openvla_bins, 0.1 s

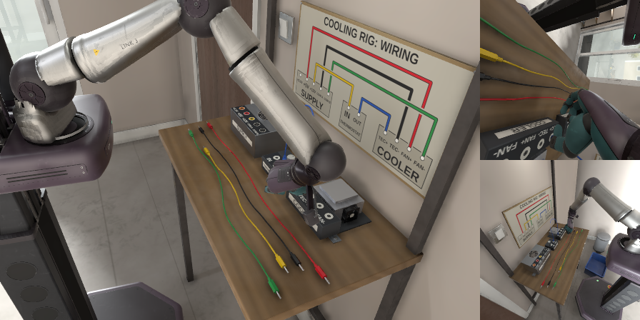R 126 80 890, 36 30 88, -93 1 38, 12, tips 17 28 107, 17 66 108, 7 43 74, -10 40 66, -22 39 60. Base. Camera 660, 0 -81 -58

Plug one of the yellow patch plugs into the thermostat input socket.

126 132 124 117 121 122 33 128 128 128 128 128 128 128 128 128 128 128 128 128 128 128 128 128 128
